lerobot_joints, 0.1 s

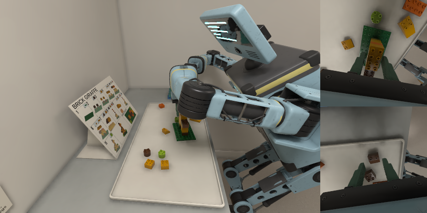R joints 144 68 -108 131 -84 86 -37, 397 -295 62, 0 -1 -100, -99 -14 0, 44. L joints 137 13 -93 102 104 -87 10, 438 -13 108, -1 -1 -100, -98 -20 1, 41. Torso joints 312. Base. Camera 441 766 531, 13 -89 -44, -99 -12 -5
{"right_j1.pos": 143.7, "right_j2.pos": 67.9, "right_j3.pos": -108.1, "right_j4.pos": 131.1, "right_j5.pos": -83.9, "right_j6.pos": 86.0, "right_j7.pos": -36.6, "right_grip.pos": 40, "left_j1.pos": 137.2, "left_j2.pos": 12.6, "left_j3.pos": -92.9, "left_j4.pos": 101.5, "left_j5.pos": 104.0, "left_j6.pos": -86.9, "left_j7.pos": 9.5, "left_grip.pos": 38, "t1.pos": 311.6, "forward.pos": 0.0, "left.pos": 0.0, "turn_left.pos": 0.0}

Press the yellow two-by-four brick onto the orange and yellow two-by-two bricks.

{"right_j1.pos": 143.7, "right_j2.pos": 67.9, "right_j3.pos": -108.1, "right_j4.pos": 131.0, "right_j5.pos": -83.9, "right_j6.pos": 86.0, "right_j7.pos": -36.6, "right_grip.pos": 40, "left_j1.pos": 137.1, "left_j2.pos": 12.5, "left_j3.pos": -92.9, "left_j4.pos": 101.4, "left_j5.pos": 104.0, "left_j6.pos": -87.1, "left_j7.pos": 9.5, "left_grip.pos": 38, "t1.pos": 311.8, "forward.pos": -0.1, "left.pos": 0.0, "turn_left.pos": 0.0}
